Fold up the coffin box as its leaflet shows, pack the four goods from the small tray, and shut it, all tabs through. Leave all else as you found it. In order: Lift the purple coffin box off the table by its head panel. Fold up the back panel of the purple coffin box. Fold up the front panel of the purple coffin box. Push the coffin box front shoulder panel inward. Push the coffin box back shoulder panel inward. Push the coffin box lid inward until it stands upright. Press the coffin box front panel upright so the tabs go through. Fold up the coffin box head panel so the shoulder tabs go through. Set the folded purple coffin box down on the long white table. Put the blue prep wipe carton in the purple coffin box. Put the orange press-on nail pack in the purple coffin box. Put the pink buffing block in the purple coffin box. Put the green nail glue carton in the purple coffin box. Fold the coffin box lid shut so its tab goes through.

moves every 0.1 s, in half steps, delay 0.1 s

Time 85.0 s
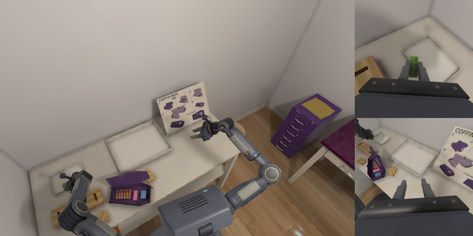C550 R533749429431569522531500595040e622730360 L345810372430570513519500598021e406724307

L627490465499562498500e522434422
L628490467499562498500e519448421
L629492470499562498500
L633496478499564498500
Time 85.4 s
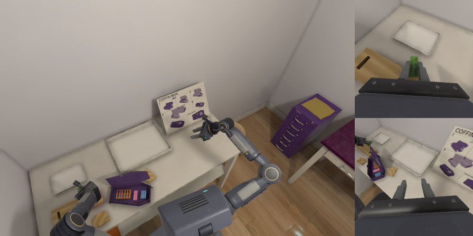C550 R533749429431569522531500595040e622730360 L371808366442570542559501581021e411709291

L636498487500564500500
L639500495502564499500
L640502505501564497500
L638504514499564498500
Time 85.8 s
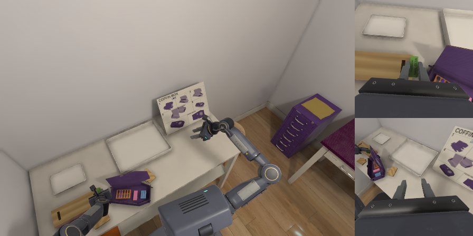C550 R533749429431569522531500595040e622730360 L399807364466570563588501547021e413705280

L632506520500560500500
L617508520500554500500
L584504516499540498500
L542502508
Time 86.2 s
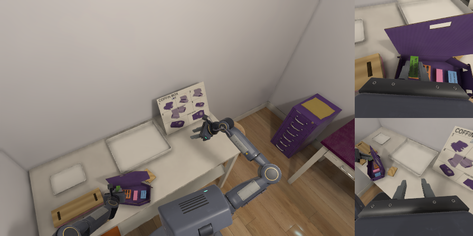C550 R533749430431569522531500595040e622730360 L425809368493571570600501508021e411707279

hold
L499498498502500499500
hold
hold
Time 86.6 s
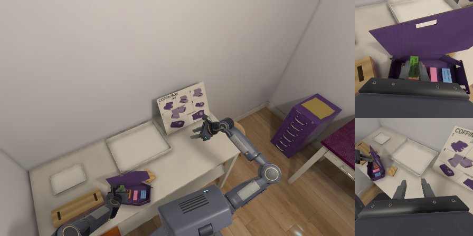C550 R533749429431569522531500595040e622730360 L428809368497571571600500504021e410707280

hold
L501528497
L501554497500498500500
L499558498
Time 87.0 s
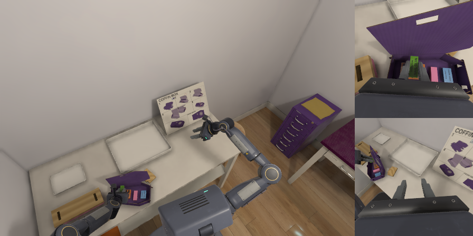C550 R533748429431569522531500595040e622730360 L428813368497571571600500504021e408709281

L499540496500500500510
L501522496500500500509
L499508498
hold
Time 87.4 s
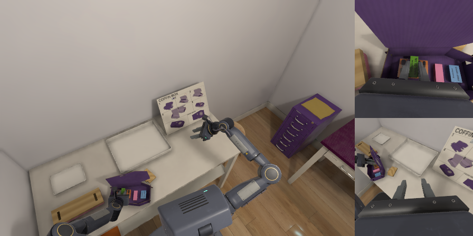C550 R533748429431569522531500595040e622730360 L428820368497571571600500504021e401719285

hold
hold
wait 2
L501466497
L501430497501502502500
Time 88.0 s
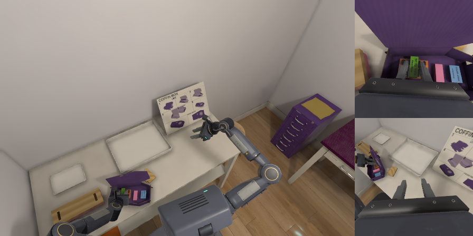C550 R533749429431569522531500595040e622730360 L428820368497571570600500505030e401719285

L508408498501516502500
L515408500498530501500
L520418498497548499500
L526434496497560499496
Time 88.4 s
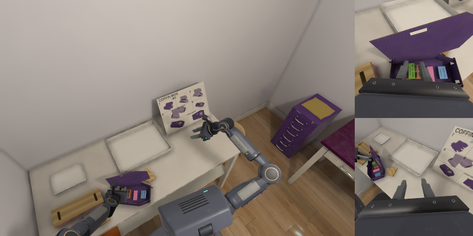C550 R533748429431569522531500595040e622730360 L430802368506571570600501490030e413704276

L525442494498566501500
L527442494498568501500
L529444493496568501500e485512498
L528446496496568499500
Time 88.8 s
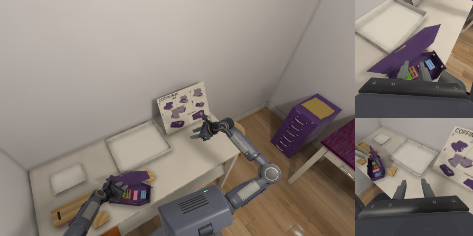C550 R533749430431569522531500595040e622730360 L435790367536573558585501447026e416702269

L530446501496568499500
L533448511497568499500
L542452535497564499500
L549456558497560499500
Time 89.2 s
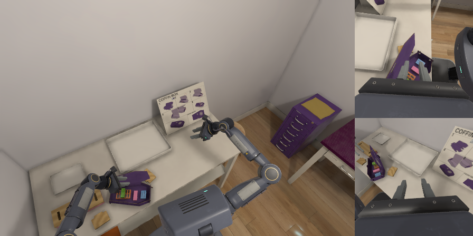C550 R533748429431569522531500595040e622730360 L442779369559574533550499413026e411706275

L549470569496550501500
L538486562498538501500
L521496535500520500500
L507498508500506500500
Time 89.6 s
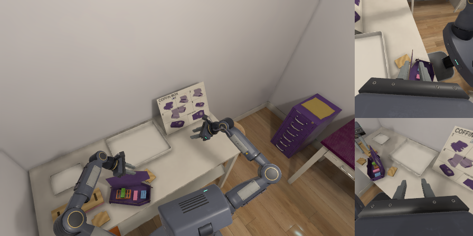C550 R533749430431569522531500595040e622730360 L451774383566574510518497402026e408715298

hold
L499498498
L499504498
L501522497502502499500
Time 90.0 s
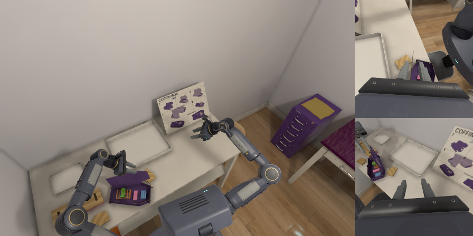C550 R533749429431569522531500595040e622730360 L451773383566575509518497402026e408716300

L503542495502504499500e486522509
L503548495e484526509
L501538496500500500474
L501522497
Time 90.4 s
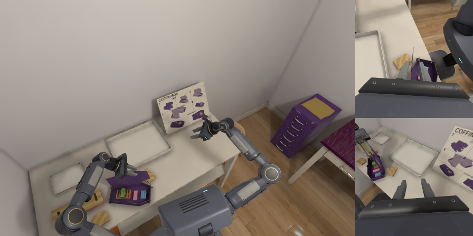C550 R533749430431569522531500595040e622730360 L451782383566574509516497401026e406719301

L501508497
L499500498
hold
hold
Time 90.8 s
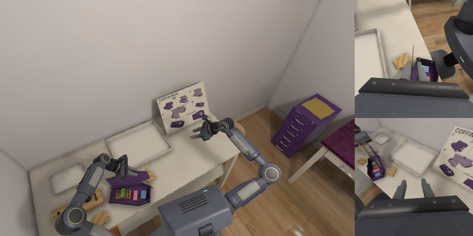C550 R533749430431569522531500595040e622730360 L451784383566575509516497401008e406720302

hold
hold
hold
L503500476520500502500
L507502454540500507500
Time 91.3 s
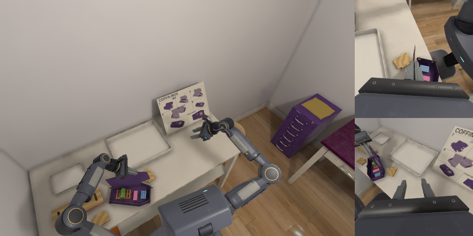C550 R533749430431569522531500595040e622730360 L451784383566575510516498401001e405720302

L508510432557500509500
L510520426568500508500e481488364
L510532426572500509500e470522363
L510544424575502512500e454568366
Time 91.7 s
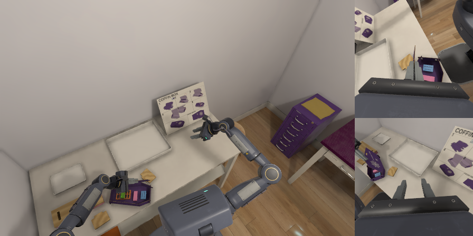C550 R533748429431569522531500595040e622730360 L454786370561568540515540410001e403715279

L510554430575502512500
L508558439573500511500
L507560450570500510500
L507554462559500509540
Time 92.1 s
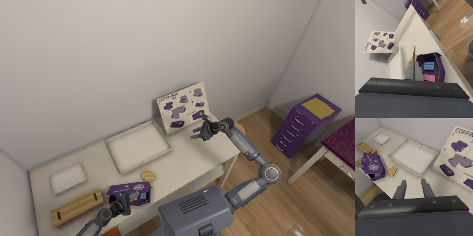C550 R533749430431569522531500595040e622730360 L455798356556542571509582444001e392738252

L506534479537500505540
L503514491513502502540
L501502497500502500540
L502500499499500498537
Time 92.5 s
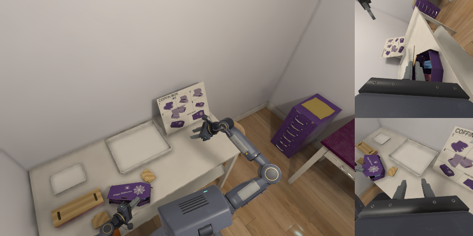C550 R533748429431569522531500595040e622730360 L456804353555527579505593464014e392768238

hold
L501498497500500500500
hold
L499500498496500501500
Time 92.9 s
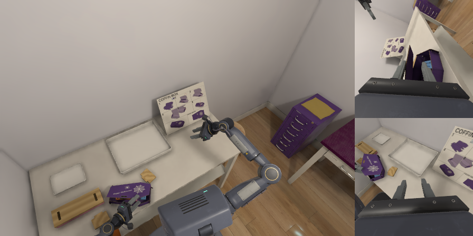C550 R533748429431569522531500595040e622730360 L456804353555527579506593464044e392769238

L500504494478500496500
L503508489458500492500
L505514482445500492500
L504520480445500492500
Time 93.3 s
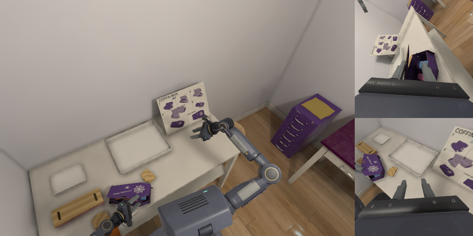C550 R533748429431569522531500595040e622730360 L457805351556540572509584446044e391756243

L502530480463500495500
L503540482482500497500
L502542487
L501538491
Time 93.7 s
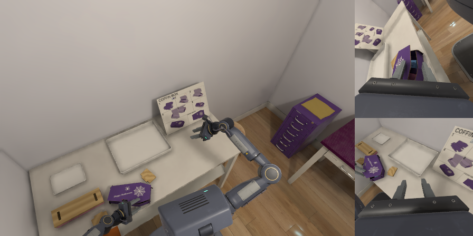C550 R533749429431569522531500595040e622730360 L457812348558554561512569428044e392739252

L500530494
L501524496
L501514497
hold
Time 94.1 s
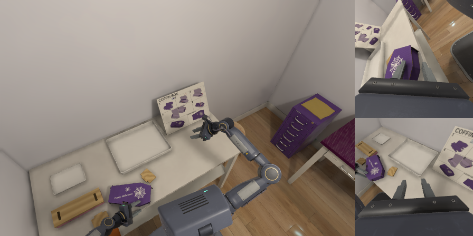C550 R533748429431569522531500595040e622730360 L457818347558554561512569429044e390745254

hold
L496476493
L490448486
L481422479
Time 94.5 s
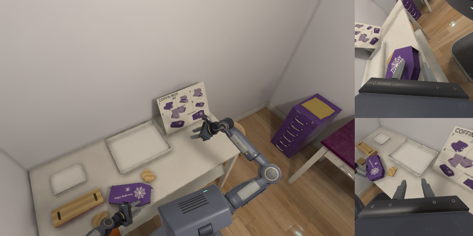C550 R532749430431569522531500595040e622730360 L456815346558554561512569428044e390744253

L478410475
L472402469
L470404463
L470416465
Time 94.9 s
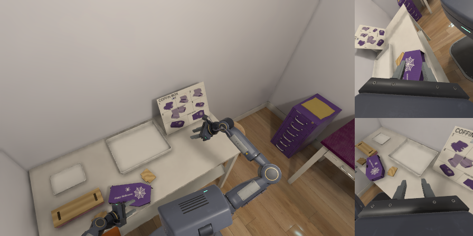C550 R533749429431569522531500595040e622730360 L451797341557555561511568428044e401730240

L477432472e552476446
L486458483e528494468
hold
hold
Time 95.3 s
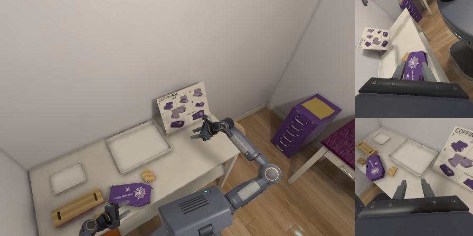C550 R533748429431569522531500595040e622730360 L447785336557554561512569428044e412723228

hold
hold
hold
hold
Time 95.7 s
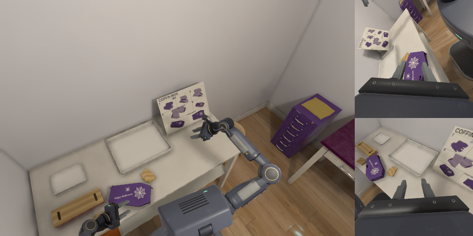C550 R533748429431569522531500595040e622730360 L447785336558554561512569428044e412723228

hold
hold
hold
hold
